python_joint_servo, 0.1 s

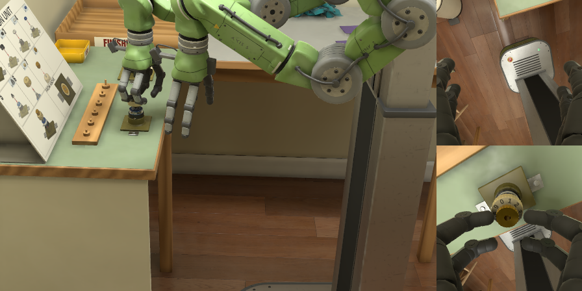R joints -13 -27 86 44 133 130 -96, 462 -110 71, 0 0 -100, -46 -89 0, 31, tips 18 -23 131, 18 23 130, -18 22 131, -18 -22 130. L joints -13 -56 87 89 115 159 -164, 344 118 147, 4 -8 -100, -34 -94 6, 126, tips 18 74 147, 18 -74 147, -18 -74 147, -18 74 147. Torso joints 749. Base. Camera 329 1454 795, -3 -88 -48, -100 2 2
right.servo_j([-0.227, -0.472, 1.496, 0.777, 2.323, 2.262, -1.681])
right.gripper.move(0.031)
right.move_thumb(0.018, -0.023, 0.131)
right.move_index(0.018, 0.023, 0.130)
right.move_middle(-0.018, 0.022, 0.131)
right.move_ring(-0.018, -0.022, 0.130)
left.servo_j([-0.229, -0.985, 1.525, 1.554, 2.007, 2.772, -2.866])
left.gripper.move(0.126)
left.move_thumb(0.018, 0.074, 0.147)
left.move_index(0.018, -0.074, 0.147)
left.move_middle(-0.018, -0.074, 0.147)
left.move_ring(-0.018, 0.074, 0.147)
torso.move(0.749)
base.move(0.000, 0.000, 0.000)

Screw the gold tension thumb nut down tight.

right.servo_j([-0.207, -0.487, 1.503, 0.792, 2.317, 2.272, -2.210])
right.move_middle(-0.018, 0.022, 0.130)
left.servo_j([-0.229, -0.991, 1.540, 1.547, 2.002, 2.778, -2.872])
torso.move(0.747)
